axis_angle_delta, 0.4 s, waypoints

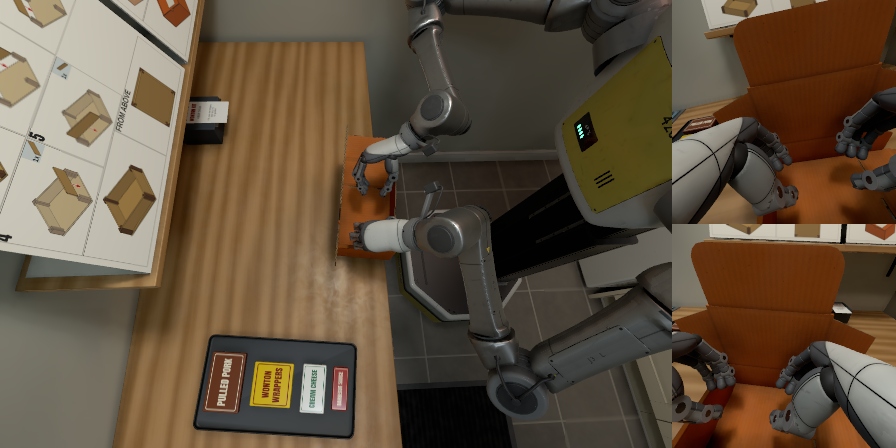R 525 -30 125, 6 51 -86, 94 -31 -12, 30, tips 15 28 134, 25 73 135, 6 73 135, -11 74 131. L 536 67 117, -2 -39 -92, -99 -12 7, 29, tips 15 -28 134, 25 -72 135, 6 -73 135, -11 -74 131. Base. Camera 654 307 814, -4 -34 -94, -100 5 3

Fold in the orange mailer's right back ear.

right position: 1.3 -10.3 -0.2; rotation: 0.89 -0.34 -0.30 17.0; gripper: 2.4; thumb: 0.0 0.5 0.0; index: 0.0 -0.2 0.0; middle: 0.0 -0.1 0.0; ring: 0.0 -0.1 0.0
left position: 0.2 -3.8 -6.8; rotation: 1.00 -0.04 -0.02 19.8; thumb: 0.0 -0.1 0.0; index: 0.0 -0.1 0.0; middle: 0.0 -0.1 0.0
base: 0.0 0.0 0.0
